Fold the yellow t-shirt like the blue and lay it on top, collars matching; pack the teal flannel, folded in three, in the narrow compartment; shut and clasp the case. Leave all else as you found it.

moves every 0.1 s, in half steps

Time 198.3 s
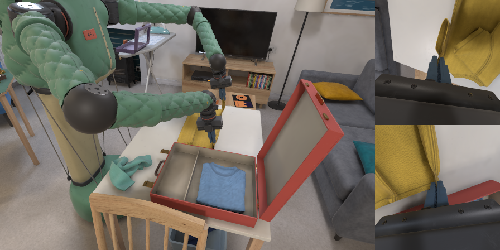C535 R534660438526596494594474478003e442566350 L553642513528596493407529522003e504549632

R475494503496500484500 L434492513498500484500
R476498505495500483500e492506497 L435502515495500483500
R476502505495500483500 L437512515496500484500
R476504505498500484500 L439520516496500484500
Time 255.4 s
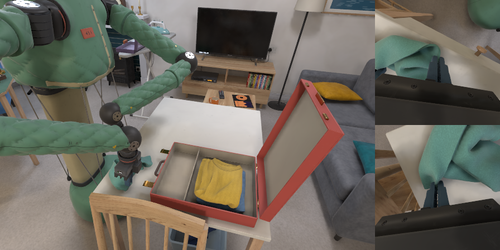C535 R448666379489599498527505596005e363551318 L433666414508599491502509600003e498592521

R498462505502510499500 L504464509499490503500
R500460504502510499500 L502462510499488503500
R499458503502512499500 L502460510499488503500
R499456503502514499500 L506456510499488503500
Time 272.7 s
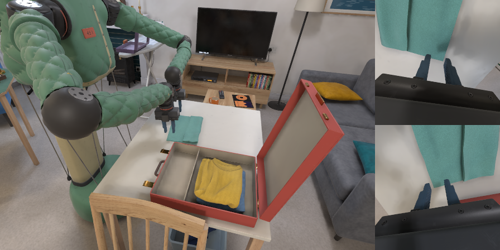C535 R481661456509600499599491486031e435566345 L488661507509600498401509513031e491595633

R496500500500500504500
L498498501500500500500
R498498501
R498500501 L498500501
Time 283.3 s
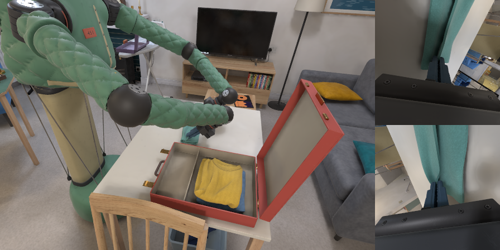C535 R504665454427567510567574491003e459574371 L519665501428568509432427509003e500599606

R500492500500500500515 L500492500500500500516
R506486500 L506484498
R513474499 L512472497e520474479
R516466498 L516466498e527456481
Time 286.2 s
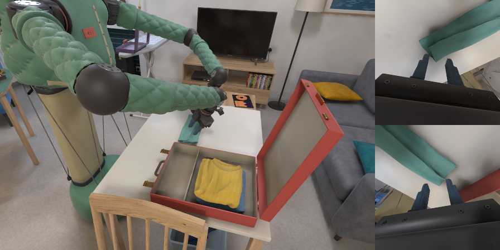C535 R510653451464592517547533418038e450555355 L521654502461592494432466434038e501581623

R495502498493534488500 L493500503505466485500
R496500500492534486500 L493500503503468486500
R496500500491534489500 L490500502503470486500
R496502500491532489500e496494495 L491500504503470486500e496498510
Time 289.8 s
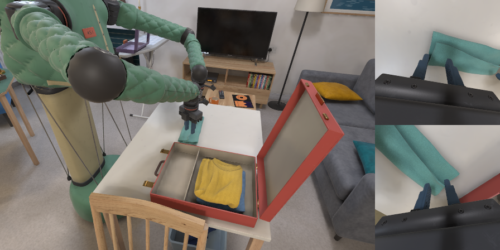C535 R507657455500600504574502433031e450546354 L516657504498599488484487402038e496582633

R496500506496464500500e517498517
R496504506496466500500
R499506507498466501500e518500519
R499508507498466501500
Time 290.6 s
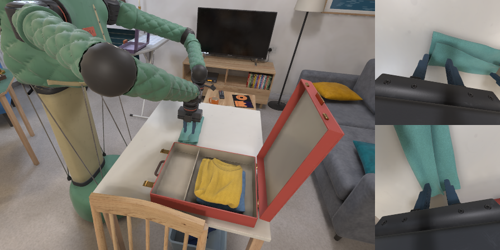C535 R506661457500600500597500477031e455545359 L516657504498599488484487402038e496582633

R498510501500492500500e512508514
R497512499
R498512501
R497514499
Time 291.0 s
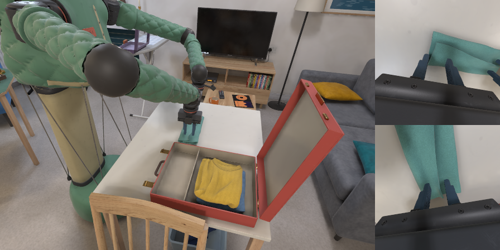C535 R506664457500600500598500481031e456546360 L516657504498599488484487402038e496582633

R497514499
R497512499
R498510501
R498506501
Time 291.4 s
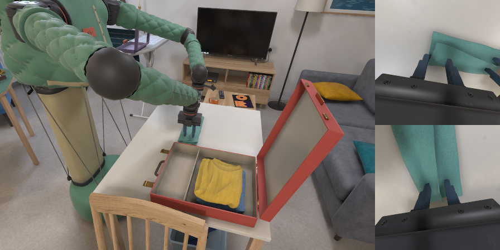C535 R506667457500600500598500481031e456548361 L516657504498599488484487402038e496582633

hold
hold
R497498499500500500496
hold
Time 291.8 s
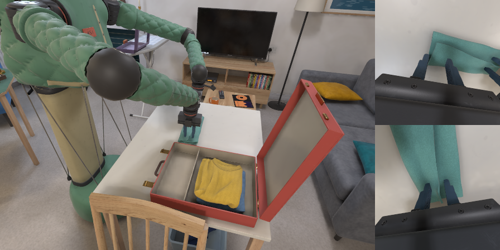C535 R506668457500600500598500481027e456548361 L516657504498599488484487402038e496582633

R497498499500500500496
R497498499500500500496
R497498499500500500496
R498498501500500500496
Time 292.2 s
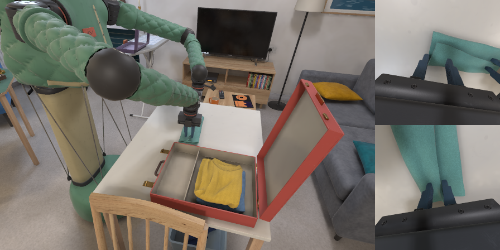C535 R506668457499600500598500481019e456548361 L516657504498599488484487402038e496582633

R498498501499500498496
R498498501499500498496
R497498499500500500496
R497498499500500500496
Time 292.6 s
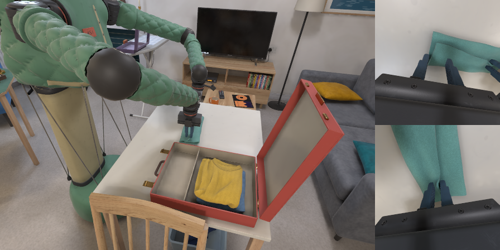C535 R506668457500600500598500481011e456548361 L516657504498599488484487402038e496582633

R497498499500500500496
R498498501500500500497
hold
R497498499500500500497
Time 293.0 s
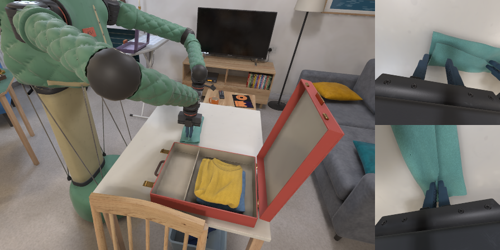C535 R506668457500600499598500481003e456548361 L516657504498599488484487402038e496582633

hold
hold
hold
hold
R498498501500500500505
hold
R497498499
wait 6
R497498499
hold
hold
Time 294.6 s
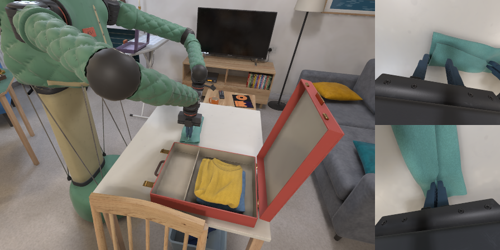C535 R506667457500600500598500480003e456548361 L516657504498599488484487402038e496582633

R499496498502500506500
R501494497504500516500
R506492498504500522500
R507490497504500526500
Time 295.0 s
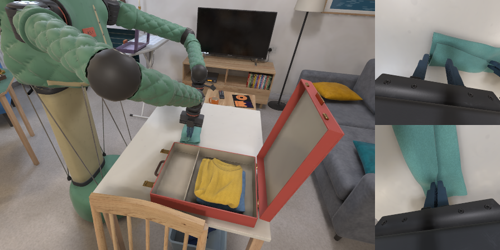C535 R507667457490599502598510481003e457549361 L516657504498599488484487402038e496582633

R506490498505500528500e521512526
R506492500506500532500
R508494499507500534500
R507496497505500535500
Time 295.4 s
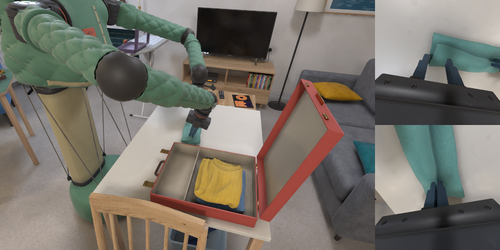C535 R509666457467594506592533482003e460551365 L516657504498599488484487402038e496582633

R507498497505500535500
R508498499507500534500
R506500498506500530500e521536537
R504498499505500528500
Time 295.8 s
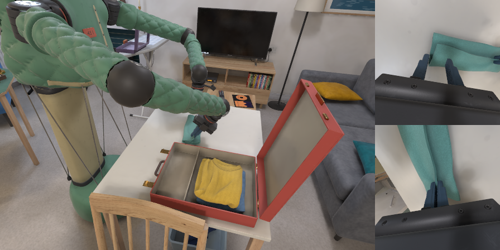C535 R511666456445583511581556484003e463558371 L516657504498599488484487402038e496582633

R504498499505500524500
R503500497504500520500
hold
hold
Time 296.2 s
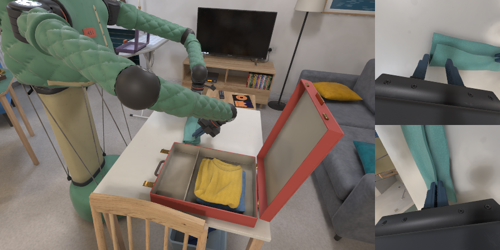C535 R512666456434574513573567485003e465562375 L516658504498599488484487402038e496582633

R497498499500500500500
hold
R497498499501500502500
R501498497501500508500
R506500498503500514500
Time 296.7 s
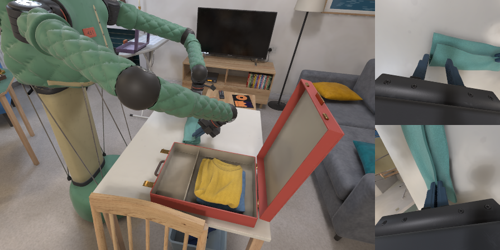C535 R512666456433573513571569486003e466563376 L516657504498599488484487402038e496582633

R507500497502500516500e519524537
R506498498503500514500
R504496499501500508500
hold
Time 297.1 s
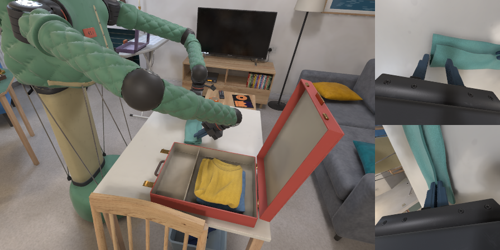C535 R514666455426566515564575487003e468566379 L516658504498599488484487402038e496582633

hold
hold
R499492498500500500513
R504486499
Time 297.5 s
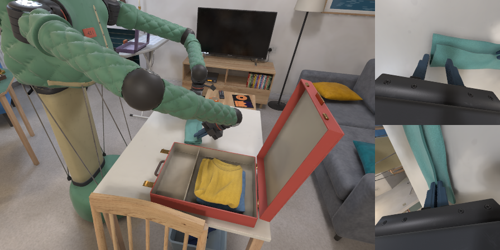C535 R514666455426566514564575487003e468566379 L516657504498599488484487402038e496582633

R512474497
R517466495
R513474495
hold
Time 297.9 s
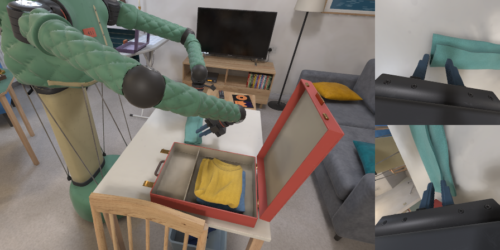C535 R517661455426566514564575487016e468564379 L516657504498599488484487402038e496582633

hold
hold
hold
R497494499497504497522
R495490498493508494500
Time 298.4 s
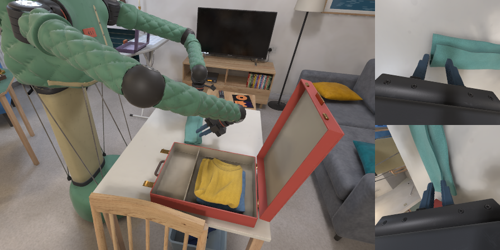C535 R517660455427567515565574484020e468563379 L516658504498599488484487402038e496582633

R495488498491512493500
R494488496488512492500e502486499
R494488496488514492500e501482497
R495486498487514490500
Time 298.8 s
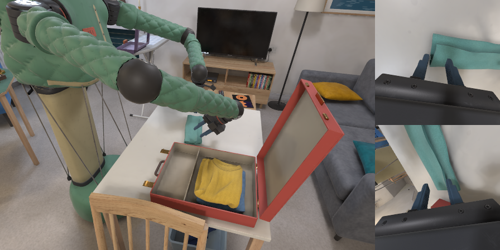C535 R517658454432572516567569472038e467558376 L516657504498599488484487402038e496582633

R494488496485516489500
R494486496485518489500
R494486496483520490500
R494488496483518490500
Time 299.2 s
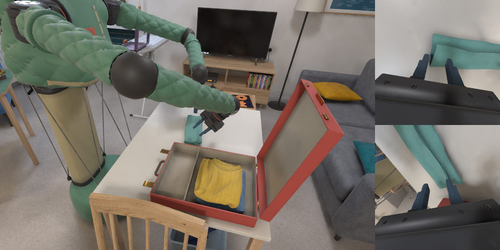C535 R516656454440579515567559455038e465553372 L516657504498599488484487402038e496582633

R494488496482520488500
R491490495482522488500
R491492495482522488500e499476496
R494494496484524487500e499478496
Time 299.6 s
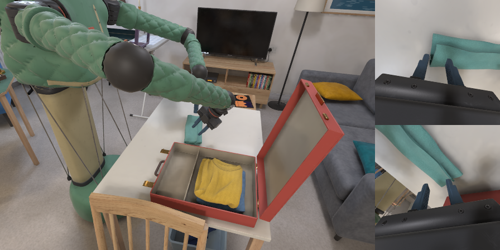C535 R515655453450586512563546437038e463546369 L516657504498599488484487402038e496582633

R492496497486528486500
R491498495490532487500
R491498495492536486500
R491498495492534486500e487488484
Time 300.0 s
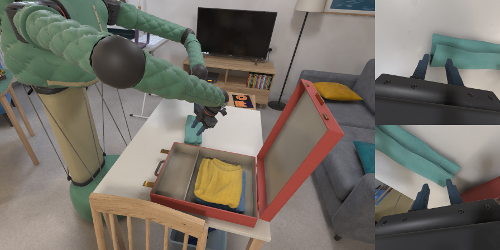C535 R513655452462591516549535420038e459542363 L516657504498599488484487402038e496582633

R491498495492534486500e488486487 Le505498491
R492498497493534488500e491492489
R492498497493534488500
R494502496492532486500
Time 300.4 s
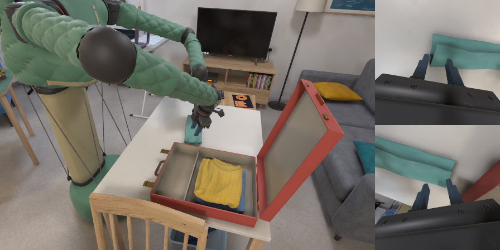C535 R512655451475595518531526408038e455537359 L516658504498599488484487402038e496582633

R494500496493530488500
R492502497493530488500
R492502497493528488500
R492504497494526490500e496508495
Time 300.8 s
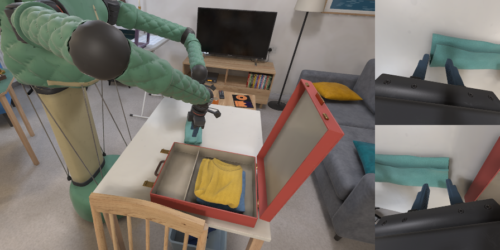C535 R511656450488598517512518402038e453534357 L516657504498599488484487402038e496582633

R493504499494524491500e492524490
R495504498494524491500
R494504496494522491500
R495504498494520491500
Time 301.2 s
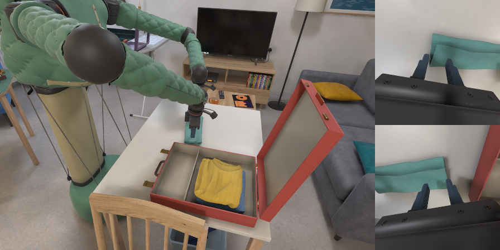C535 R510658450497599514496514401038e450535355 L516657504498599488484488402038e496581633

R495504498494518491500
R496502500497514493500
R496500500499508496500
hold
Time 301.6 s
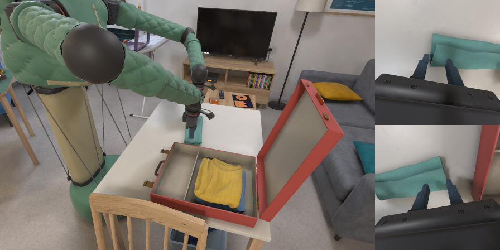C535 R510659450502599512488512401038e450535354 L516657504498599488484487402038e496581633

hold
R499514498 L497516499499496498500
R501530497502496499500 L496534500497494499500
R501534497 L496538500498492501500
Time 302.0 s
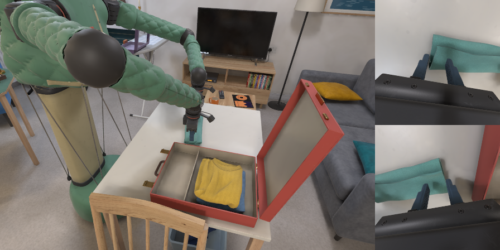C535 R510663449501599513489513401038e450538355 L515662504498599487487487402038e495583633

R501530497504496500500 L497532499498492501500
R501524497 L497528497497494499500
R499520496502496499500 L496524500497496499500
R499514498 L496516500498496501500
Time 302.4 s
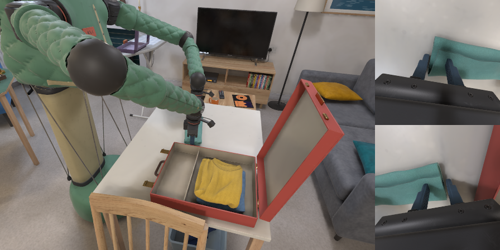C535 R511669449501599515492515401038e450542355 L515668503499599485491485401038e494587633

R499510498502498499500 L498512501498496501500
R500508500 L498510501
R499506498
L497506499
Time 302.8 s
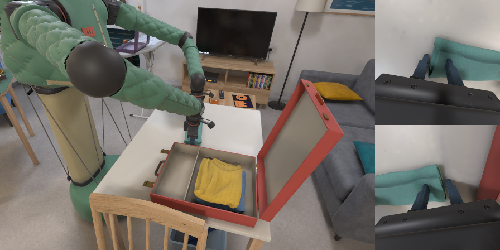C535 R511669449501599516493516402038e450544354 L515669503499599484493484402038e493589633

hold
L498504501
hold
R498504501498500501494 L497504499500500500494
R498504505500500500500 L498504494
R499504509 L498504490
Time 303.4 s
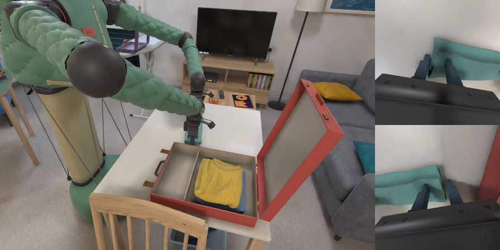C535 R511669449501599516493516402037e450544354 L515670503499599483493483402032e493589633

R498504512 L497504488500500500494
R498504512500500500494 L497504486497500499500
R498504512502500499500 L496504491497500499494
R497504508504500499494 L497504493498500501500
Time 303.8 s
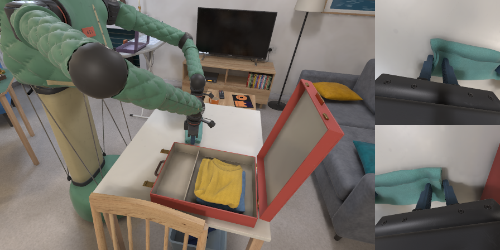C535 R511669451501598518493518402026e451545355 L515669500499598481493481402021e493590632

R496504506 L496506495498500501494
R497506503500500500494 L496504495
L497506499500500500494
R496506501498500501495
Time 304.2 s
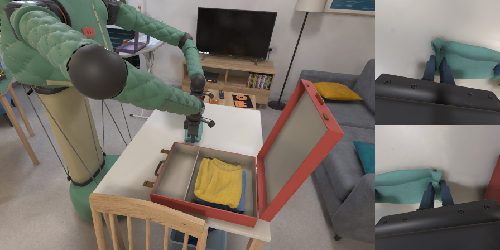C535 R511669452502598519493519402016e451545355 L515669499499598480493480402012e493590632

L496506501502500499496
R497506499500500500496
hold
R497506499498502501496
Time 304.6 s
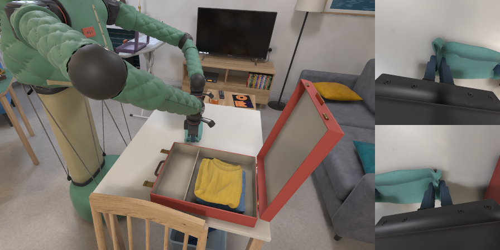C535 R511669452502598520493520402013e450545355 L515669499499598480493480402010e493590632

L496508501503500501497
R497506499498500501504
hold
hold
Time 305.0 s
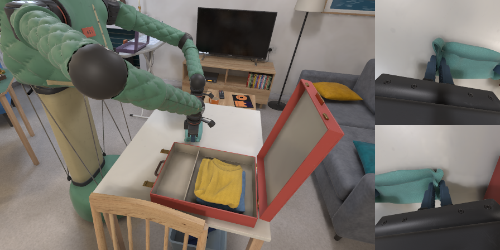C535 R511669452501598519493519402012e451545355 L515669499499598480493480402009e493590632

L496508501500502500497
hold
L496508501503500501500
hold
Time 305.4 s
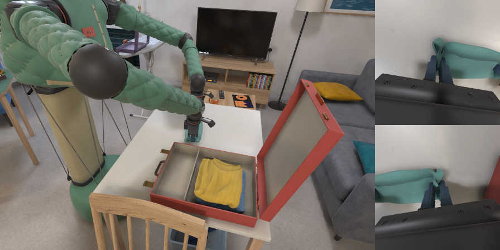C535 R511669452501598519493519402012e451545355 L515669499499598480493480402008e493590632

hold
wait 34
R496494500 L496496501
R496482500500502500500 L498484501502502499500
R496470500500504500500 L499472498500504500500
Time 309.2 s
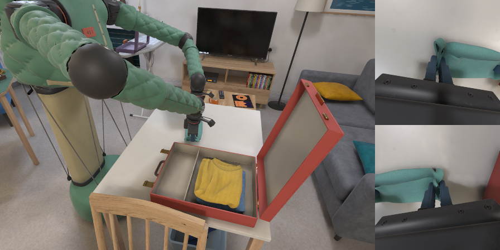C535 R511668452501598519492519402012e450544355 L515668499499598481493481402007e494590632

R496460500500504500500 L499460498500506500500
R494454500500504500500 L499454496500506500500
R493452499502506499500 L500450494500506500500
R491450495502508499500 L502448488498506501500
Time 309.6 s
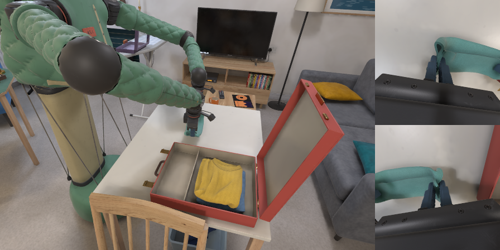C535 R511659452502598519489519403012e447540352 L515659498498598480489480403007e495586632

R491452489504510499500 L502450484496508501500
R491454482504510500500 L503454480496510501500
R489456478504508500500e474480478 L503456475496510500500
R488460477504508499500 L502460473496508500500e521490477
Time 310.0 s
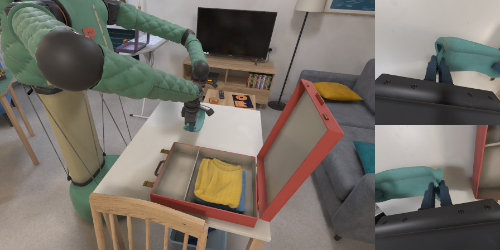C535 R509649449504598522483522404012e441535346 L516649494496597478483478404007e497583630

R488464475502508499500 L502464473498508501500
R488468477503506501500 L504466477498506501500
R490476480503504501500 L501478480498504501500
R494486491 L500486489497504499500
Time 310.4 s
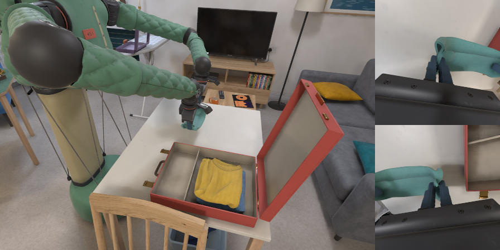C535 R507643444505597523478524405012e434532342 L517643489494597477479476405007e501581626

R497494499
hold
hold
L496496501500500500500
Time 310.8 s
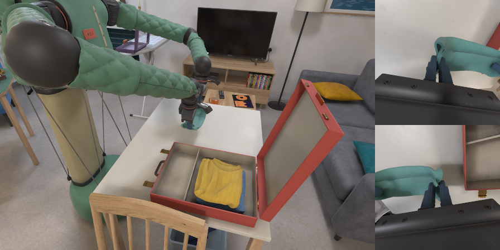C535 R507642443505597523478524405012e434532341 L517643488495597476478476406007e501581626

L496496501
hold
hold
R497496503
hold
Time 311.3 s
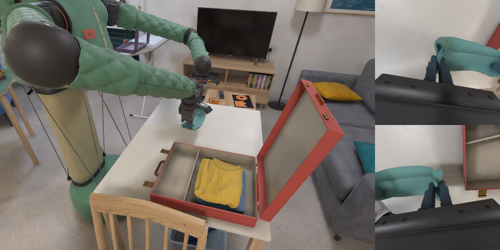C535 R506642443505597523478524405012e434532341 L517642488495597476478476406007e501581626

hold
R498498501
L498498501
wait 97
R494498479 L494498479
R489498457 L488498455
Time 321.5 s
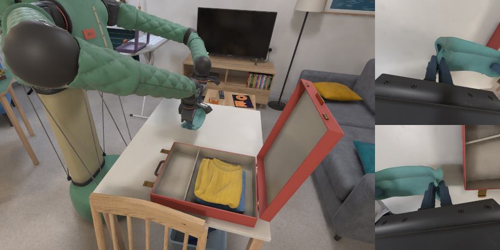C535 R506642442505597523478524405012e432532340 L517643487495597476478476406007e501581624

R484498439497502499500e464500476 L484496439502500499500
R482496434e462496476 L485496435
R483496431498500501500 L483496431502500499500
R482498429496500501500 L480498428502502499500
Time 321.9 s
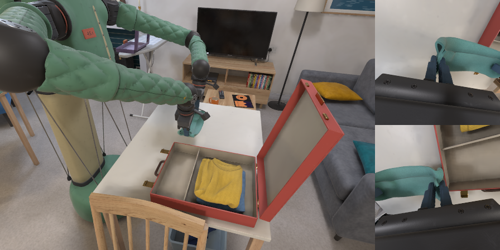C535 R503643428505597522478523405012e422532334 L514643473495597478478477405007e506583611

R481496426 L481496426502502499500e523510413
R481496426496500501500e454502477 L483496425502500499500e522506409
R482496423496500501500e455500479 L482496423504500499500e519504408
R482496423496500501500e455500479 L479496422
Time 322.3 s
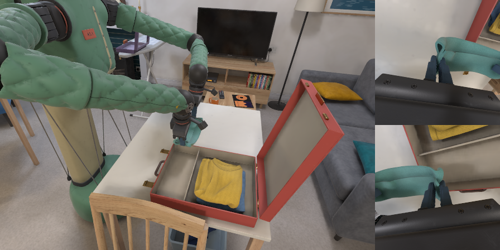C535 R499642412505598520478521405012e409532328 L510642456495598480478480405007e510584593

R480496424496500501500e453512480 L480498424501500497500
R481496426496500500500e449528480 L481496426501500497500
R482496428496500500500e452528483 L482496428504500499500
R482496429496500501500 L484496429504500499500
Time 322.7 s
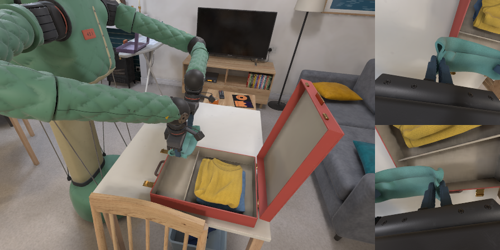C535 R495642395504598518478518404012e396535323 L506642440496598482478482404007e512585576

R485496437496500501500 L485498437504500499500
R486498439494500500500 L485498441
R487504445 L487502445502500499500
R485512448496500501500 L485512448504502499500
